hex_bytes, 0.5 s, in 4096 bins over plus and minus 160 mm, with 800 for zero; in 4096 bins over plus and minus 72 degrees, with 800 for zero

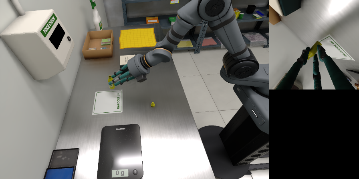R -143 557 555, -80 59 6, 59 81 -5, 32. Base. Camera 632, -5 75 66, 100 6 0

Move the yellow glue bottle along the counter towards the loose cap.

76FA7D4E17FE737760C39800800800
